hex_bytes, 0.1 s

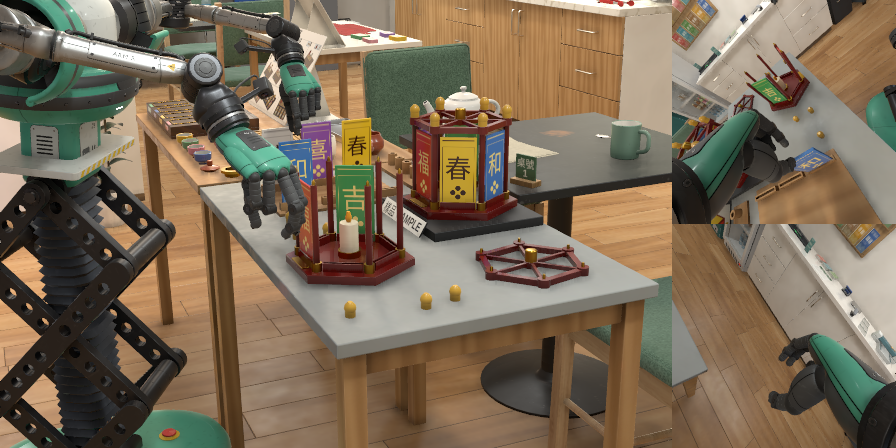R -100 411 1242, 1 100 -1, 77 -2 -64, 50, tips 15 14 124, 24 79 125, 6 80 125, -10 40 66, -22 39 59. L -103 447 2004, 0 100 -1, -34 1 94, 9, tips 15 -30 124, 16 -63 126, 7 -43 74, -10 -40 66, -21 -39 59. Base. Camera 1398, -1 32 95, 100 3 0

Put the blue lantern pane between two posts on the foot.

8008008008008008007838008008008008008008008008008008008008008008007FF813861800800800E96800800800800800800800800800800800800800800800800800800
